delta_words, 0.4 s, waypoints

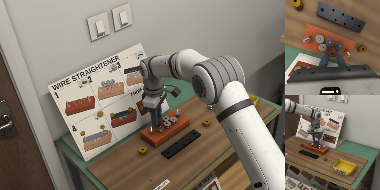R -20 755 914, 0 100 0, -42 0 -91, 27. Camera 825, -6 57 82, 100 10 0

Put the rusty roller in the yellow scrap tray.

R up 10 near 1 tipaway 0 close 10
